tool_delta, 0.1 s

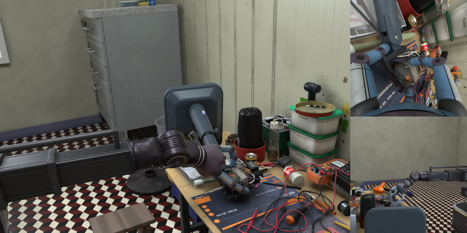R 130 476 880, 65 53 55, 76 -39 -52, 80, tips 0 -53 147, 5 8 135, -70 41 144. Camera 556, -2 33 94, 100 7 0

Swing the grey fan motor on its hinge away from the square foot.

R500500504512504488485t499521498i502501503m551471502
